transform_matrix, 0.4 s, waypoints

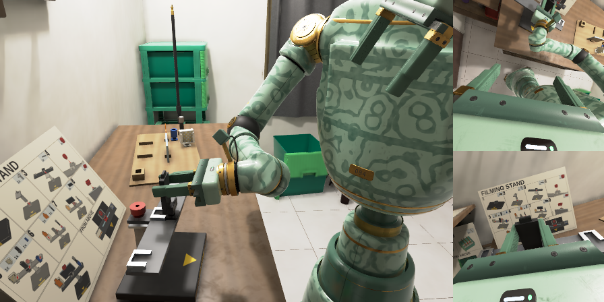R 559 -199 991, 73 -67 -14, -68 -73 1, 39. L 336 84 1230, 21 -38 -90, -55 -81 21, 110. Base. Camera 801 314 1302, -57 -72 -39, -78 62 0
right matrix: 0.111 -0.678 0.726 0.559 -0.092 -0.735 -0.672 -0.199 0.990 0.008 -0.144 0.991; gripper: 0.039
left matrix: 0.808 -0.549 0.211 0.336 -0.449 -0.808 -0.383 0.084 0.381 0.215 -0.899 1.230; gripper: 0.110
base: 0.000 0.000 0.000

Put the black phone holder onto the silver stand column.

right matrix: 0.110 -0.678 0.727 0.567 -0.091 -0.735 -0.672 -0.206 0.990 0.008 -0.143 0.991; gripper: 0.000
left matrix: 0.809 -0.549 0.211 0.336 -0.448 -0.808 -0.384 0.084 0.381 0.216 -0.899 1.230
